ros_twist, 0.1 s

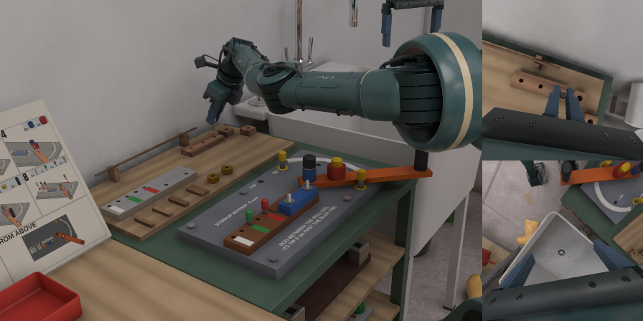R 481 1 264, 0 0 -100, 0 100 0, 110. L 697 434 55, 34 30 -89, 68 -74 1, 12. Base. Camera -681 700 581, 88 -21 -42, -26 -97 -5

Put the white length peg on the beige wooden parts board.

right_twist: {linear: {x: 0.000, y: 0.000, z: 0.000}, angular: {x: 0.00, y: 0.00, z: 0.00}}
right_gripper: {position: 0.110}
left_twist: {linear: {x: 0.003, y: 0.001, z: -0.041}, angular: {x: 0.00, y: 0.00, z: 0.00}}
left_gripper: {position: 0.000}
cmd_vel: {linear: {x: 0.000, y: 0.000}, angular: {z: 0.00}}
